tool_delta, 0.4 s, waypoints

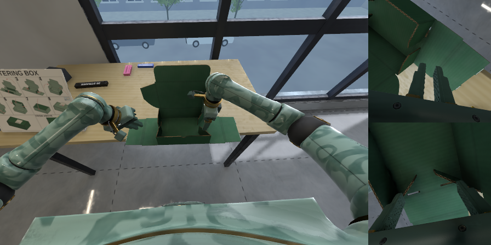R 96 501 366, -10 99 3, 4 -2 100, 89. L -197 462 305, 34 89 32, -87 42 -27, 15. Base. Camera 1366, 0 82 57, 100 0 0

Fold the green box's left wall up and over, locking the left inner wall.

R497499514501499500501 L501592509520505517485 B500500500
